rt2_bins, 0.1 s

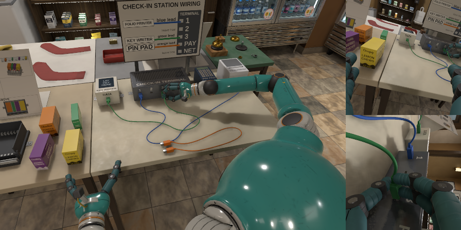R 679 -164 60, 76 58 -28, 20 20 96, 4, tips 0 -24 150, 12 -5 138, -12 -1 140. L 433 331 139, 87 -48 -11, -45 -87 21, 126, tips 0 75 145, 12 -74 147, -12 -74 147. Base. Camera 7 422 721, 53 -52 -67, -68 -73 3

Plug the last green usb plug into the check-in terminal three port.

0 129 128 128 128 128 132 255 128 128 128 128 128 128 128 128 128 128 128 128 128 128 128 0 128 128 128 128 128 128 128 128 128 128 128 128
